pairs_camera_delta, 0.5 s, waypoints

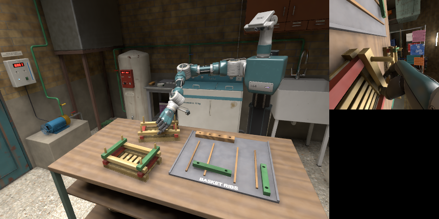R -32 127 1032, -59 74 31, -3 37 -93, 8, tips 15 30 124, 16 62 125, 7 43 65, -10 41 58, -21 39 54. Base. Camera 1427, -6 -92 -38

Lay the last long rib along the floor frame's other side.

position x=+0 y=+1 z=+0 rotation rx=+0.0 ry=+0.0 rz=+0.0 grip=+4 thumb thumb_x=+0 thumb_y=-3 thumb_z=+0 index index_x=+0 index_y=+3 index_z=+0 middle middle_x=+0 middle_y=+0 middle_z=+0 ring ring_x=-1 ring_y=+1 ring_z=+0 little little_x=+0 little_y=+0 little_z=+0
